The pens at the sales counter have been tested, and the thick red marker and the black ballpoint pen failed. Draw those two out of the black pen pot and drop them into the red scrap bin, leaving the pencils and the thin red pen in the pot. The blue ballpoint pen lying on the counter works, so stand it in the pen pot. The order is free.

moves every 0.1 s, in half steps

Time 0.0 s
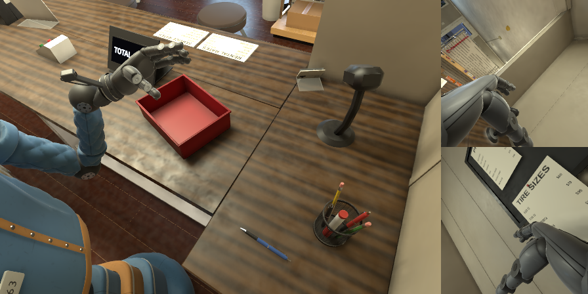C554 R490573215558497582575463446096t517487622i529606624m506607625r482607621e409653179 L463576360589493455458527413096t517513622i529394624m506393625r482393621e375657356

R498498500 L498498500
Lm500502500
Lm500519499r501511502
Lm500544486r504542495
Li500501500m500556464r505564468
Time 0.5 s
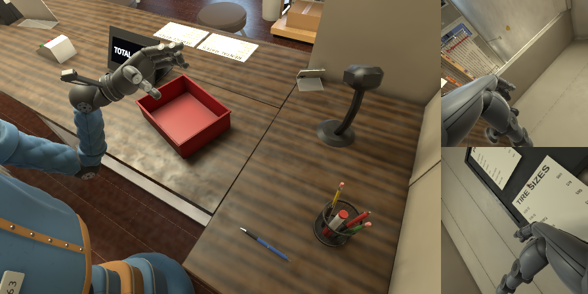C554 R490573215558497582575463446096t517487622i529606624m506607625r482607621e409653179 L463576360589493455458527413087t517513622i529394624m506424619r484419621e375657356

Lm500544457r504554450
Lm500521467r501527455
hold
Lm500502493r500501492
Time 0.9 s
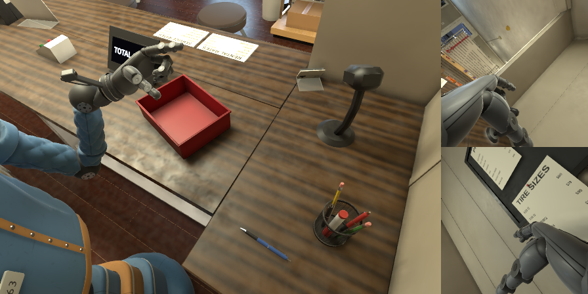C554 R490573215558497582575463446096t517487622i529606624m506607625r482607621e409653179 L463576360589493455458527413071t517513622i529395624m506456579r487461572e375657356

Li500501501m500500495r500499494
L509500491498498504500t500494502i499511502r500499496
L528504478499496510500t500489502i498517502e530492500
L547508462497496516500t500488502i499514501e546484504
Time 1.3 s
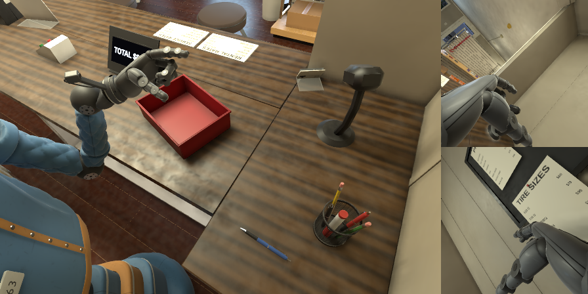C554 R490573215558497582575463446096t517487622i529606624m506607625r482607621e409653179 L468578357590497457458524412057t517506624i528408626m506456575r487460567e378656355

L561512455496494520500t500489500i499510499e560476503
L498500504500500500500t500490499i499509499
Lt500491500i499510500
Lt500489500i499512500
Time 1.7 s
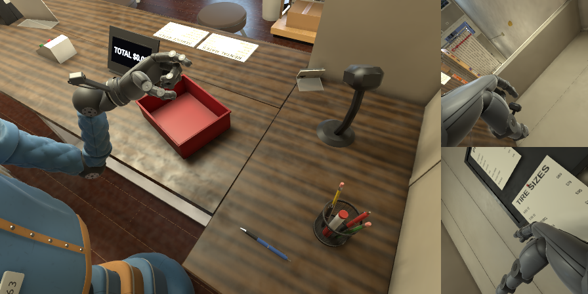C554 R490573215558497582575463445096t517487622i529606624m506607625r482607621e409653179 L469578356590499456458523412039t517493624i527420625m506456575r487460567e380655355

Lt500488500i499512500
Li499512500
Lt500492500i500505500
Lt500492500i500505500
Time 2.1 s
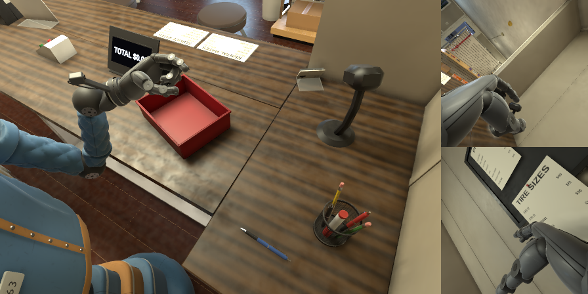C554 R490573214558497582575463445096t517487622i529606624m506607625r482607621e409653179 L469578356590499456458524412022t517482624i525431625m506456575r487460567e380655355

Lt500491500i500503500
Lt500499499i500505499
Lt501489498i499514496m500500498r500500498
Lt500498500i500501500m500500501r500500499
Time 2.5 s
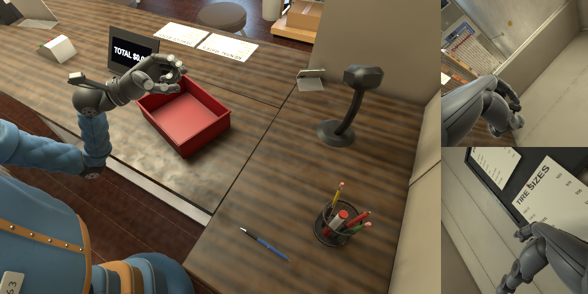C554 R490573215558497582575463445096t517487622i529606624m506607625r482607621e409653179 L469578356590499456458524412009t517474623i525441623m506456574r487460566e380655355

R496490502e497490490 L496492500t499497501i500497501m500500501e507496485
R496476502e494472476 L496478500t499499500i500498501m500500501e515486461
R496462500e492454471 L496460500t499499501i500497501r500500501e520470450
R496452498e496446472 L496450498t500499500e522458452
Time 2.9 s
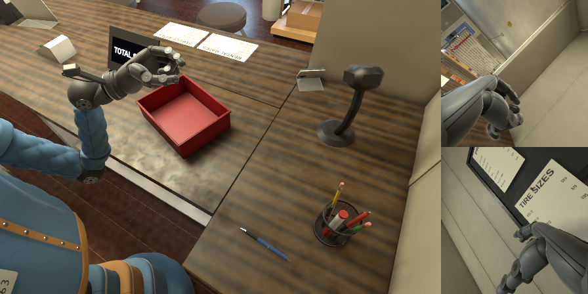C554 R490567215558497582575463445096t517487622i529606624m506607625r482607621e408648175 L469572356590498457458524412009t516472624i525437625m506456575r487460566e383652349

R496448498e500444476 L496448500e525454458
R498452500e498448480 L498454502e519456462
R500464502e491454485 L500464502e507460463
R498480502e483466489 L498478500e497470464
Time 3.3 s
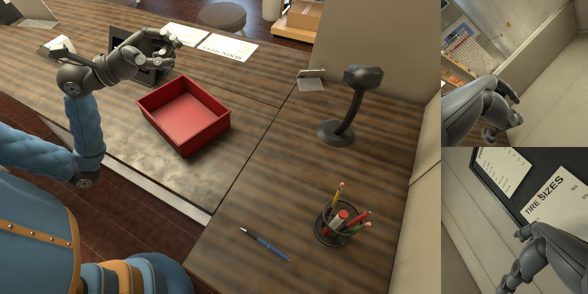C554 R490558215558497582575463446096t517487622i529606624m506607625r482607621e407636170 L469563356590499456458524412010t517472624i525435625m506456575r487460567e387642340

Le498488476
hold
hold
hold
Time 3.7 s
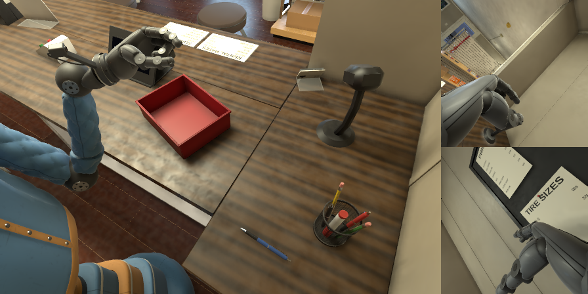C554 R490558215558497582575463446096t517487622i529606623m506607625r482607621e405634170 L469563356590499457458523412010t517472624i525435625m506456575r487460567e386641337

L500496498
L513486487497498508500e529486506
L530476476495494516500e557470516
L547470464494492523500e576454522
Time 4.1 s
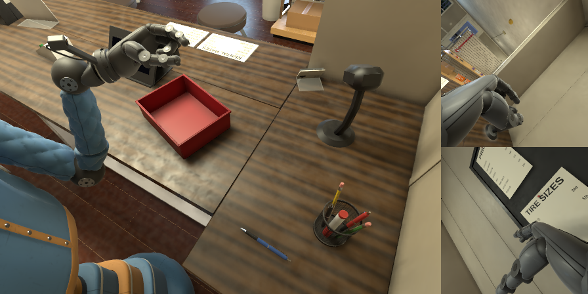C554 R490558215558497582575463445096t517487622i529606624m506607625r482607621e405634170 L474561352591505459459518411010t517472624i525435625m506456575r487460567e392638338

L559470455492492527500e584440528
R498496500 L568478447490492529500e581432532
L574492442490490529500e571430533
L576508440492492527500e556438530
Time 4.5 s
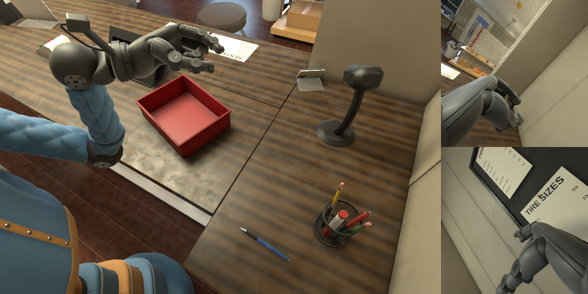C554 R490558215558497582575463445096t517487622i529606623m506607625r482607621e405634170 L490558340591522464463503407010t517472624i525435625m506456575r487460567e409624345

L574522442494494523500e544446527
L572538446493494519500e530454526
L570548446495496516500e524458524
L566552449495496514500e523458518
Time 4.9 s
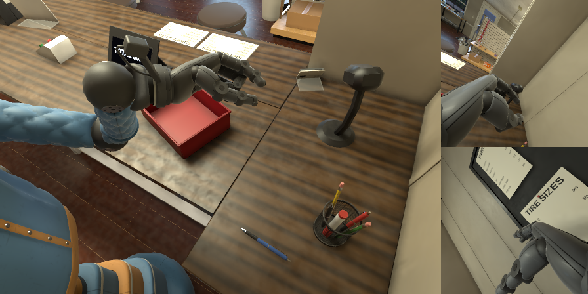C554 R490558215558497582575463445096t517487622i529606623m506607625r482607621e405634170 L507568328588533467468494406010t517472624i525435625m506456575r487460567e417613350

L566554449495496512500e527456510
L566554449495498512500e528452502
L566556449495498514500e531456482
L566554449493498515500e529468456
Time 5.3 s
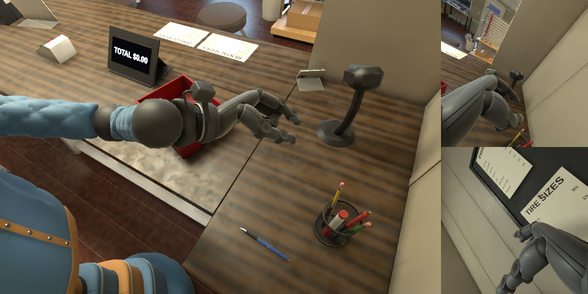C554 R490558215558497582575463445096t517487622i529606624m506607625r482607621e405634170 L523581318586541470472488405010t517472624i525435625m506456575r487460567e423603350

L566554447493498515500e527474436
L562554447495498514500e525464438
L556556450495498512500e524452452
L541558463495500508500e518458473
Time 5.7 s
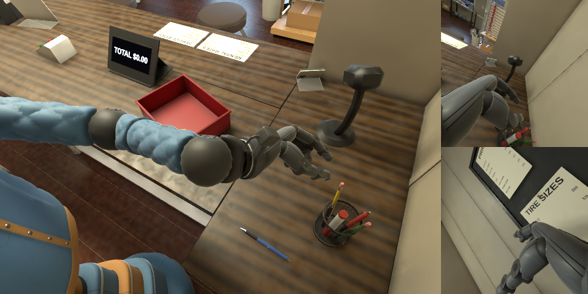C554 R490558214558497582575463445096t517487622i529606623m506607625r482607621e405634170 L537594307583548470476482405010t517472624i525435625m506456575r487460567e429595338

L524560478496500506500e511474483
L511552489e504488494
L502538494e502494500
L498520498e500498502
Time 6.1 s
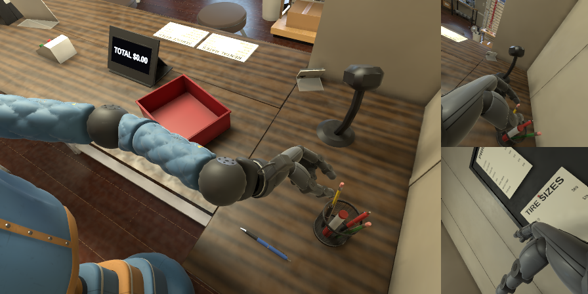C554 R490558215558497582575463446096t517487622i529606623m506607625r482607621e405634170 L539604305582549470477481405010t517472624i525435625m506456575r487460567e431591337

L496506500
hold
hold
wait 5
L494494502
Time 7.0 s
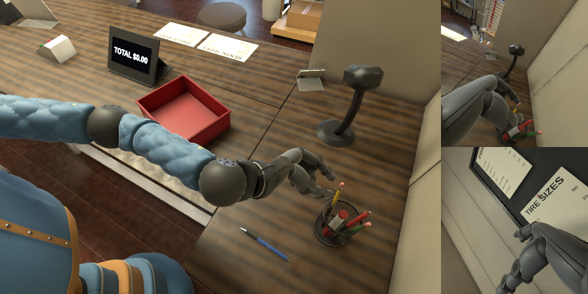C554 R490558215558497582575463445096t517487622i529606624m506607625r482607621e405634169 L539605305581550470477480405010t517472624i525435625m506456575r487460567e431592337

hold
L494496504
hold
hold
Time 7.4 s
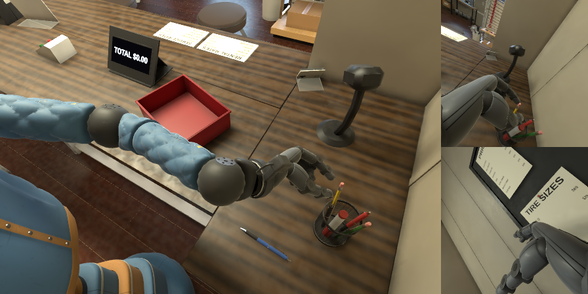C554 R490558215558497582575463446096t517487622i529606623m506607625r482607621e405634169 L539605305581550470477480405010t517472624i525435625m506456575r487460567e430592337

L496522502e500496504
L496548502e501496508
L502558502e502496500
L510560499e505494484
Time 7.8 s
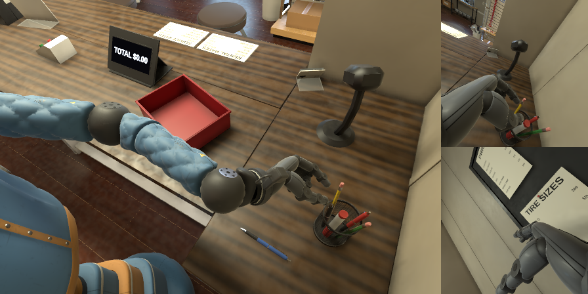C554 R490558215558497582575463445096t517487622i529606623m506607625r482607621e405634170 L539614305581550470477480405010t517472624i525435625m506456575r487460567e430591339

L515550493e506490467
L517540491e505488458
L513530491e504494454
L510524495e501498456
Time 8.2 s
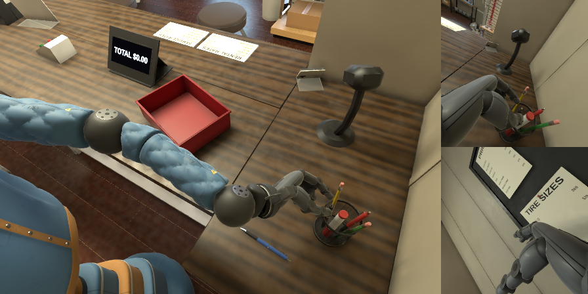C554 R490558214558497582575463445096t517487622i529606624m506607625r482607621e405634170 L544624303581549470477480405010t517472624i525435625m506456575r487460567e431590331

L504512498e500500470
hold
hold
hold
hold
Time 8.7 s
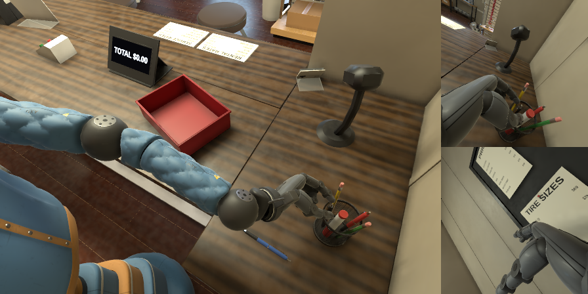C554 R490558215558497582575463446096t517487622i529606623m506607625r482607621e405634170 L545626302581550470477480405010t517472624i525435625m506456575r487460567e431590328

L496498502
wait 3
Lt500495500i499506500
hold
Lt500495500i499507500
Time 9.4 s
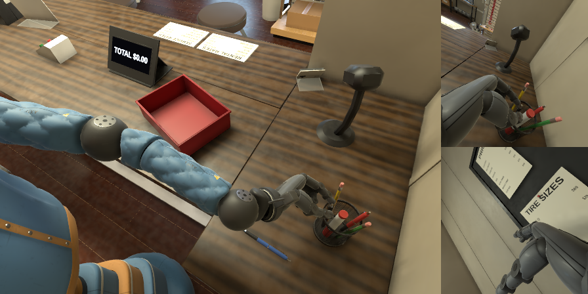C554 R490558215558497582575463445096t517487622i529606623m506607625r482607621e405634170 L545626302581550470477480405004t517468624i525440625m506456575r487460567e431590328

Lt500495500i499507500
Lt500496500i499507500
Lt500495500i499507499
Lt501497499i500505498
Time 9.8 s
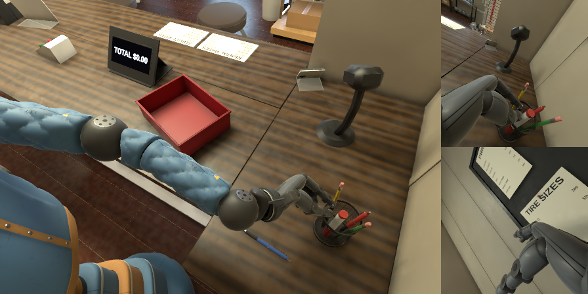C554 R490558215558497582575463446096t517487622i529606623m506607625r482607621e405634170 L545626302581550470477480405000t516466624i524445626m506456575r487460567e431590328

Lt501491497i499510496m500500498r500500498
Lt502485494i499514493m500500497r500500497
Li499514494
Lt504484495i499515494m500500497r500500497
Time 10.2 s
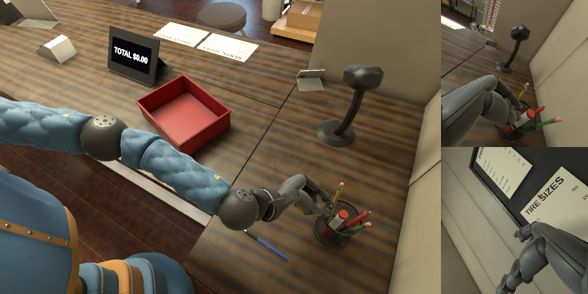C554 R490558215558497582575463445096t517487622i529606623m506607625r482607621e405634170 L545626302581550470477480405000t515464623i524446625m506456572r487460564e431590328

Lm500500497r500500497
Lt505486496m500500497
Li499516493m500500497r500500497
hold
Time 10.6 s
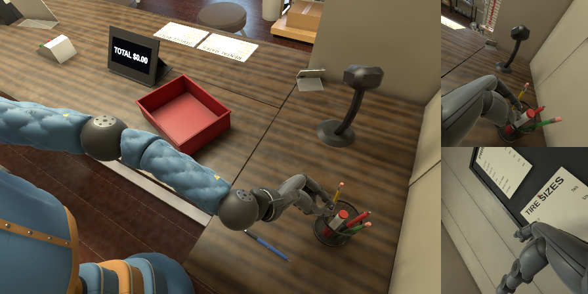C554 R490558215558497582575463446096t517487622i529606624m506607625r482607621e405634170 L545626302581550470477480405000t515464623i524446625m506456569r487460561e431590328

L494486502m500500497r500500497
L490468501
L486450501m500500497r500499498
L484434501e506474528
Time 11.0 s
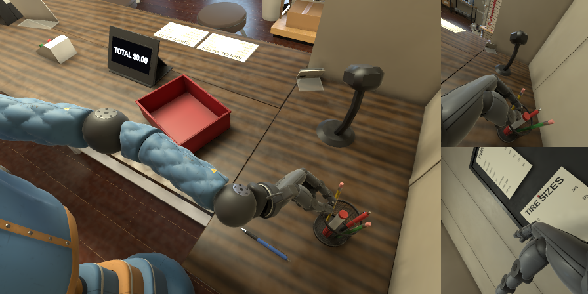C554 R490558215558497582575463446096t517487622i529606623m506607625r482607621e405634170 L543619302581550470477480405000t515465623i524446625m506456565r487459558e432589331

L482424501e510460529
L480418500m500499498r500499499e510454527
L476416502
L471408508500498502500
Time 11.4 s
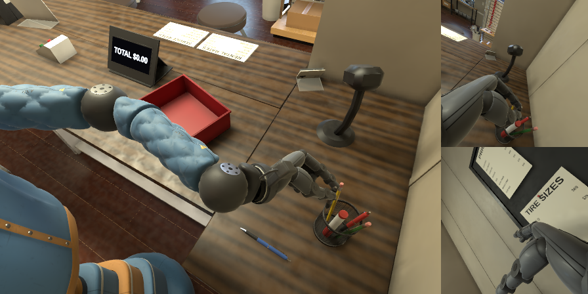C554 R490558214558497582575463446096t517487622i529606624m506607625r482607621e405634170 L539601302581550470477480405000t515465623i524446625m506455563r487458557e433580339

L456424529500496506500
L438458557503496512500
L426486578503494516500
L424500584503492516500
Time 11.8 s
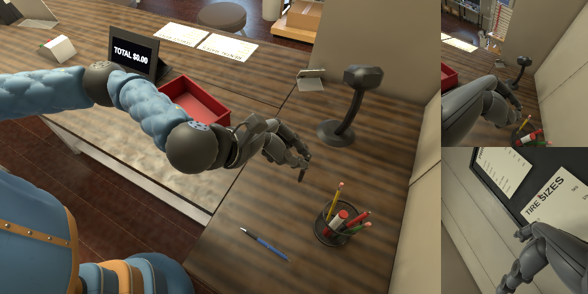C554 R490558215558497582575463446096t517487622i529606624m506607625r482607621e405634170 L525593315578557474483480403000t515465623i524446625m506455563r487458557e431577353

L424504582503492516500e470500581
L424502580503492516500
L424502582503492518500t506485495r500499499
L426504582503492518500
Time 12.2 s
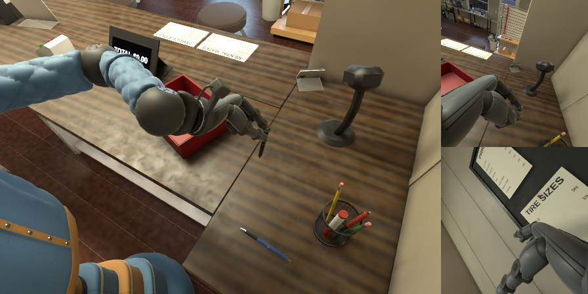C554 R490558215558497582575463446096t517487622i529606623m506607625r482607621e405634169 L509594332572567480491481402000t515465623i524446625m506455563r486458556e423577370

L426502582503492518500e457490567
L424504582503494518500e453482568
L424504582503492518500e449488564
L426504582503492518500e446496558
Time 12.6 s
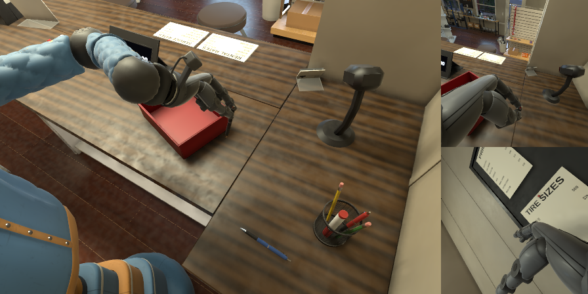C554 R490558215558497582575463446096t517487622i529606623m506607625r482607621e405634169 L493595350564576486498483401000t516465623i524446625m506455563r486457556e413575385

L426502582503492516500e444494554
L426502582503492516500e440494553
L426500580503492518500e438492549
L426502580503492518500
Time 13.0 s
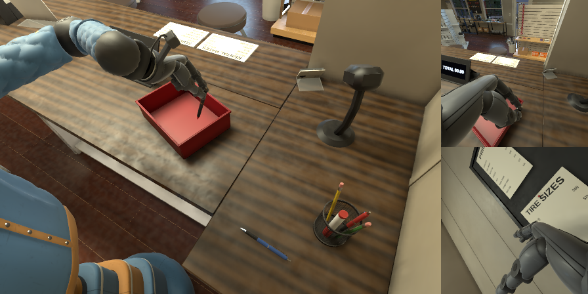C554 R490558215558497582575463446096t517487622i529606623m506607625r482607621e405634170 L478596366556582491505485401000t516465623i524446625m506455563r486457556e399573397

L426502580503492518500
L426504580503492516500
L431520573503494514500
L439544565503494514500
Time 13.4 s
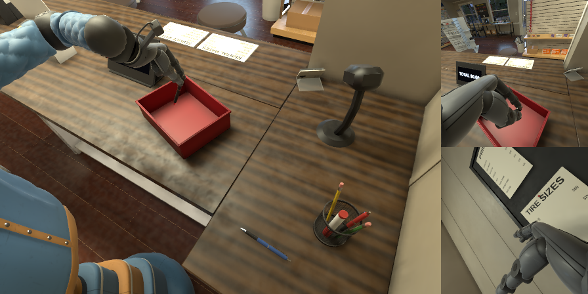C554 R490558215558497582575463446096t517487622i529606624m506607625r482607621e405634170 L460600385545589496513489401000t516465623i524446625m506455563r486457556e383573406

L452564550503496510500
L470574532502498504500
L483570517e472514506
L487560509e482510503
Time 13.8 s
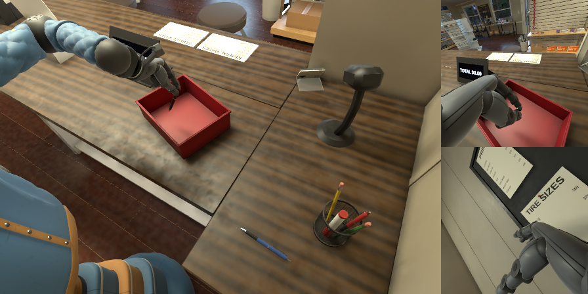C554 R490558215558497582575463446096t517487622i529606624m506607625r482607621e405634170 L455616392542591497514490401000t516465623i524446625m506455563r486457556e372576408

L490538505e490510501
L494516500e496506500
Le502498500
hold
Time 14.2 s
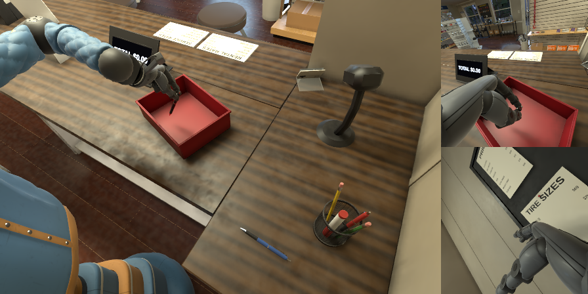C554 R490558215558497582575463446096t517487622i529606623m506607625r482607621e405634170 L454620392542590497514490401000t516465623i524446625m506455563r486457556e371577409

hold
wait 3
L500496498
L502496496
hold
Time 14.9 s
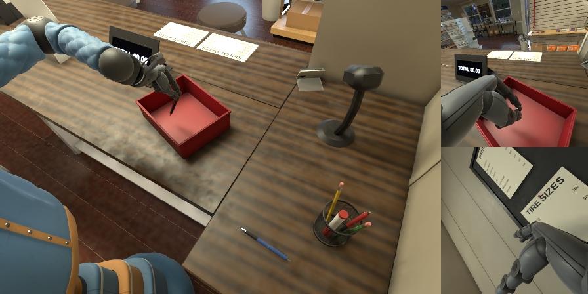C554 R490558215558497582575463446096t517487622i529606624m506607625r482607621e405634170 L454620392542591497514490401000t516465623i524446625m506455563r486457556e371577409

L498498498t507485495
hold
Lt505488496i499511495
Lt501496499i500504499
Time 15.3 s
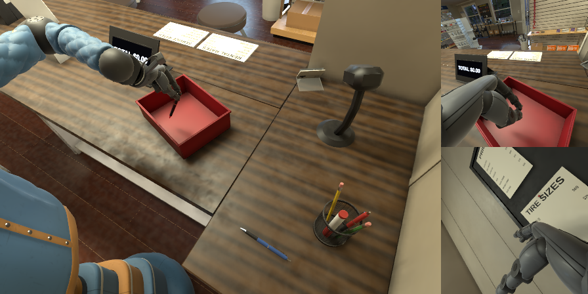C554 R490558215558497582575463446096t517487622i529606624m506607625r482607621e405634170 L454620392542591497514490401000t517465624i524446625m506455563r486457556e371577409

Lt498500500i500499500
Lt498501500
Lt499502500i500499500
Lt500502500i500498500
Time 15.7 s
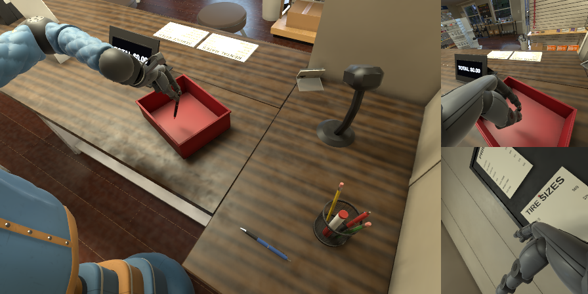C554 R490558215558497582575463446096t517487622i529606623m506607625r482607621e405634170 L454620392542591497514490401001t515467624i524444626m506455563r486457556e371577409

Lt501506499i501493499m500500502r500501502
Lt501510500i501488499m500501506r500501505
Lt501508500m500500506r500501505
Lt501504500m500500506r500501505
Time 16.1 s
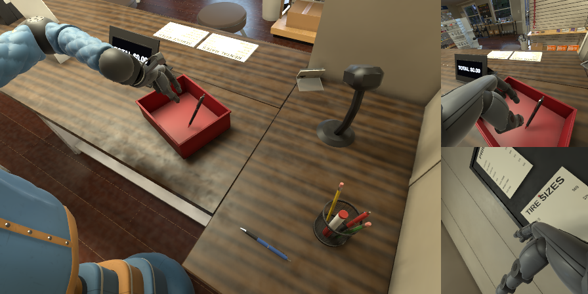C554 R490558215558497582575463446096t517487622i529606624m506607625r482607621e405634170 L454620392542591497514490401015t516476624i525433625m506456569r487458561e371577409

Lm500500506r500501505
Lr500501505
Lm500501504r500501504
L507494489506506500500
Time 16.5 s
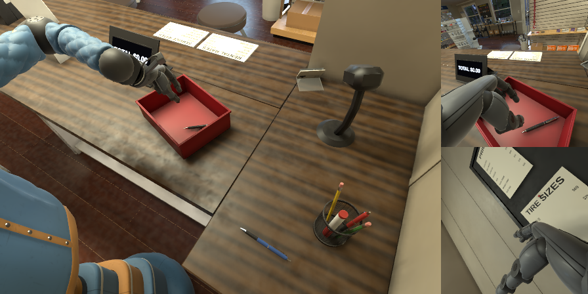C554 R490558215558497582575463446096t517487622i529606623m506607625r482607621e405634170 L454620392542591498514491401015t517475623i525431625m506456574r487460566e371577409

L516490479512514501500m500500501
L524488468518520501500
L529486464520522500500
L531486460522524500500
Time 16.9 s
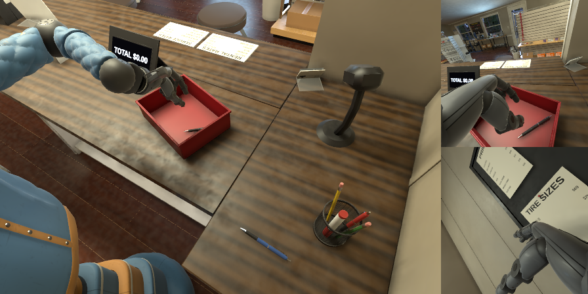C554 R490558215558497582575463446096t517487622i529606623m506607625r482607621e405634170 L460618385542591504499505400015t517476623i525431625m506456575r487460567e378578407

L533486457524528500500
L535484457524528500500
L535484457524528500500
L535484457524528498500
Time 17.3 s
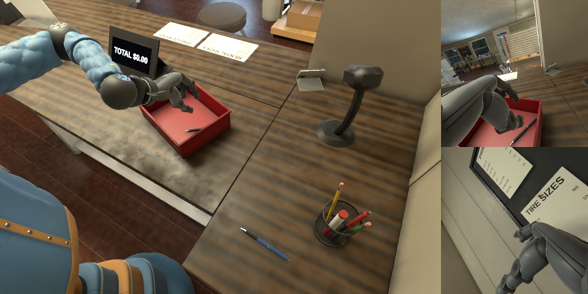C554 R490558215558497582575463446096t517487622i529606624m506607625r482607621e405634170 L469615376543590511477523405015t517476623i525431625m506456575r487460567e387580403

L535484457524528498500e535496483
L533486457524528500500e535490483
L533486457524528500500
L533486457524528500500
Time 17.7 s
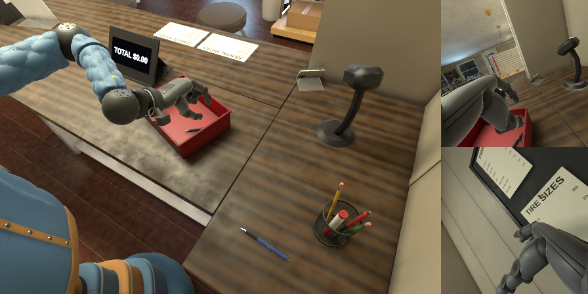C554 R490558215558497582575463445096t517487622i529606623m506607625r482607621e405634170 L477612367546587519458540418015t517476623i525431625m506456575r487460567e394578399

L535484457524528500500
L535484457524528500500
L533486457524528500500
L533486459524528500500e525486484
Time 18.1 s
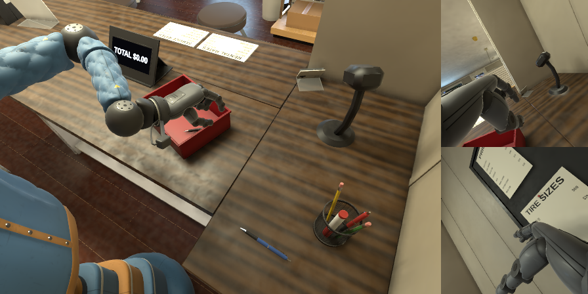C554 R490558215558497582575463446096t517487622i529606624m506607625r482607621e405634170 L485609358550583525442553438015t517476623i525431625m506456575r487460567e401577395

L533486459524528500500e523486484
L533484457524530500500e521488484
L533484457524530500500e521486484
L533484459524528498500e521484484
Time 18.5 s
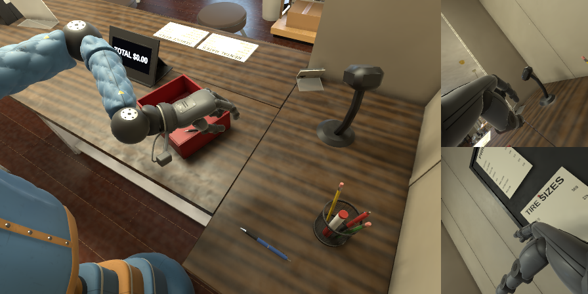C554 R490558215558497582575463445096t517487622i529606624m506607625r482607621e405634170 L494606349555578529431562463015t517476623i525431625m506456575r487460567e406574392

L533486459524528498500
L533486461524528500500
L533484459524528500500
L533484459524528500500
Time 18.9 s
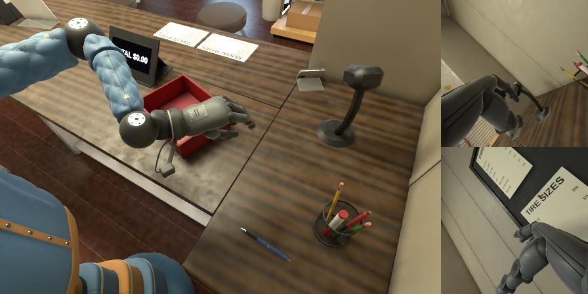C554 R490558215558497582575463446096t517487622i529606623m506607625r482607621e406634169 L502603340561573531426566491015t517476623i525431625m506456575r487460567e410571388

L533486459524528500500
L533484459524528500500e519478481
L531486460524530500500e515476485
L531484462524530500500e517478481
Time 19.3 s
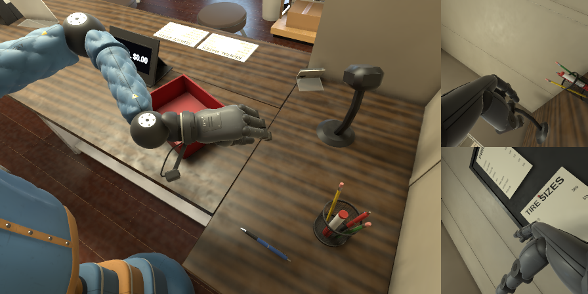C554 R490558215558497582575463445096t517487622i529606624m506607625r482607621e406634169 L510601331567567530426565520015t517476623i525431625m506456575r487460567e414566385

L533486461524528500500e515480483
Re500498500 L533482461522528500500e518478477
L533488459522528500500e518478477
L533482461524528500500e518478475
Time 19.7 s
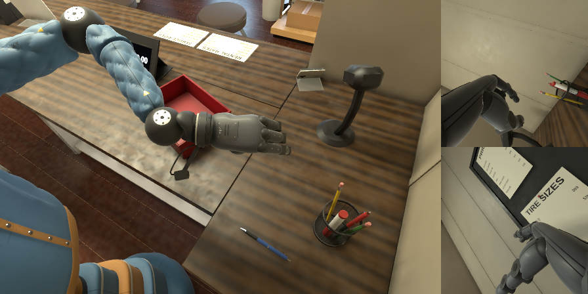C554 R490558215558497582575463446096t517487622i529606624m506607625r482607621e406634169 L519598322573563527433558546015t517476623i525431625m506456575r487460567e417561380

L531486462524528500500e518482473
L533484461524528500500e518474469
L533486461524528500500e519474464
L533482461524528500500e519470460
